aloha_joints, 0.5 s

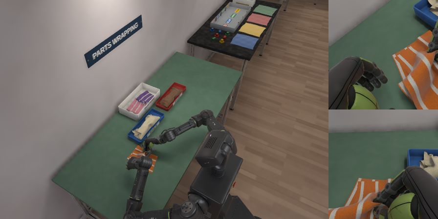R joints 67 46 -81 113 36 -49 103, 525 -58 47, 11 64 -76, 99 -17 0, 0, tips 15 36 125, 23 49 125, 4 51 125, -12 47 122, -28 49 110. L joints 59 28 -58 114 36 -96 66, 494 67 65, 0 -10 -100, -100 0 0, 46, tips 15 -17 125, 21 -77 125, 4 -77 125, -13 -77 122, -28 -79 109. Torso joints 345. Base. Camera -74 611 1407, 37 -57 -73, -85 -53 -1
[1.034, 0.493, -1.011, 1.984, 0.633, -1.672, 1.155, 0.48, 0.015, -0.017, 0.125, 0.021, -0.077, 0.125, 0.004, -0.077, 0.125, -0.013, -0.077, 0.122, -0.028, -0.079, 0.109, 1.175, 0.803, -1.405, 1.966, 0.630, -0.849, 1.802, 0.00, 0.015, 0.036, 0.125, 0.023, 0.049, 0.125, 0.004, 0.051, 0.125, -0.012, 0.047, 0.122, -0.028, 0.049, 0.110, 0.345, 0.000, 0.000, 0.000]

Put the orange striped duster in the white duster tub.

[1.031, 0.478, -0.999, 1.965, 0.651, -1.664, 1.159, 0.66, 0.015, -0.008, 0.125, 0.021, -0.086, 0.125, 0.004, -0.086, 0.125, -0.013, -0.087, 0.122, -0.027, -0.086, 0.110, 1.174, 0.801, -1.402, 1.968, 0.622, -0.860, 1.811, 0.00, 0.017, 0.055, 0.118, 0.020, 0.038, 0.121, 0.004, 0.046, 0.123, -0.012, 0.047, 0.122, -0.027, 0.049, 0.110, 0.345, 0.000, 0.000, 0.000]
